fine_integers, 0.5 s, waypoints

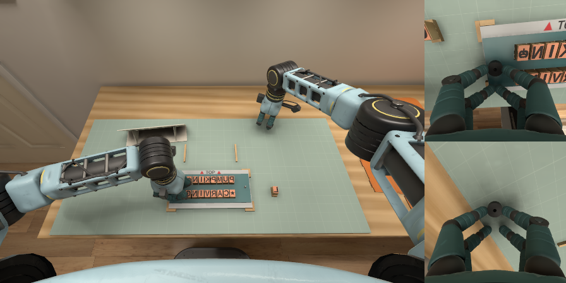R 599 -204 826, 0 0 -100, -91 42 0, 21, tips 19 -19 130, 19 18 130, -19 14 129, -19 -14 129. L 316 115 846, 0 0 -100, -8 -100 0, 19, tips 18 17 130, 19 -18 130, -19 -7 127, -19 7 127. Base. Head 0 57. Camera 123 0 1431, 54 0 -84, 0 -100 0
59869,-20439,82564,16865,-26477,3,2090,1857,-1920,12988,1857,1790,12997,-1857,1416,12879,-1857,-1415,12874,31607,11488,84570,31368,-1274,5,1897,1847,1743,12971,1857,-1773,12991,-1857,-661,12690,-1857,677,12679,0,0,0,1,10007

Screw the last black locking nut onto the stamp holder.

59827,-20541,85422,16859,-26478,-9,443,1857,-821,12717,1857,279,12534,-1857,385,12588,-1857,-350,12580,31654,11479,84552,31369,-1272,-4,424,1856,867,12689,1857,-366,12493,-1857,-318,12497,-1857,422,12582,4,2,0,3,10007
